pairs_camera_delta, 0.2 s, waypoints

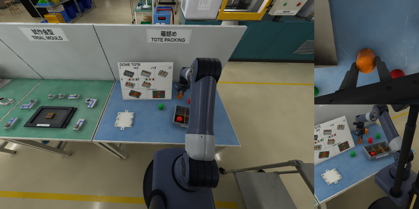R 199 -87 900, 0 60 80, 95 -25 19, 39. Base. Camera 713, 0 -59 -81

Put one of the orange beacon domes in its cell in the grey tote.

position x=+1 y=-10 z=-15 grip=-39
